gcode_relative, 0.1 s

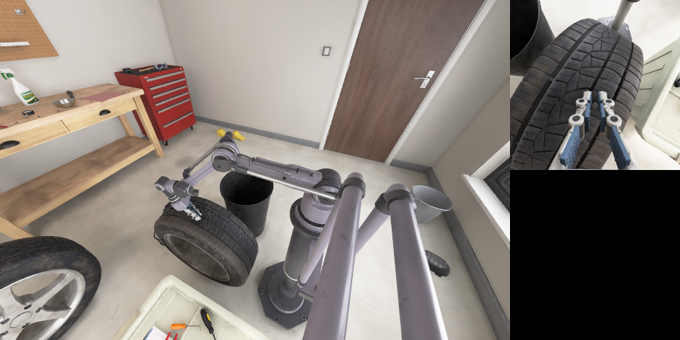R 513 75 676, -40 -15 -91, -49 87 8, 10. Camera 37 403 1396, 33 -69 -64, -90 -43 0

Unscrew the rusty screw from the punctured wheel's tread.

G91 G1 X0.5 Y-0.9 Z-2.3
